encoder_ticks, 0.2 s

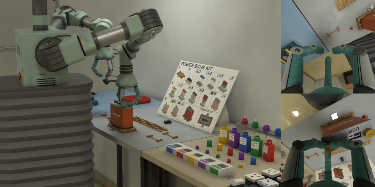R joints 110 10 -118 117 -102 71 -148, 380 -10 113, 1 0 -100, 66 75 0, 14, tips 0 -16 132, 14 6 131, -13 7 131. L joints 129 59 -125 131 -104 92 -42, 363 287 199, 0 0 -100, 20 -98 0, 24, tips 0 20 133, 17 -10 133, -17 -10 133. Torso joints 351. Base. Camera -219 -1910 577, 32 93 -20, 94 -33 -1
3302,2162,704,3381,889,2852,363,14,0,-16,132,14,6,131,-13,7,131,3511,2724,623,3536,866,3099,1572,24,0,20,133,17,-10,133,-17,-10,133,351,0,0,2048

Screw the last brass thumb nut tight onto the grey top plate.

3282,2171,725,3380,869,2885,695,0,0,-10,128,5,0,124,-4,1,125,3511,2724,624,3536,866,3100,1572,23,0,20,132,17,-10,132,-17,-10,133,351,0,0,2048
